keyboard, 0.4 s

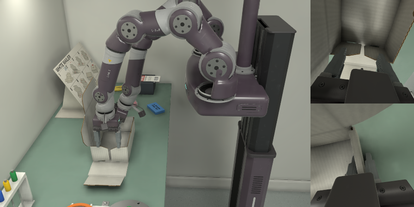R -198 776 1189, -38 92 8, 9 -5 99, 17. L -197 713 974, -1 100 0, 100 1 -8, 71. Base. Camera 1650, -1 48 88, 100 2 0

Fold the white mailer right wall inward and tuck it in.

R> f4 x1
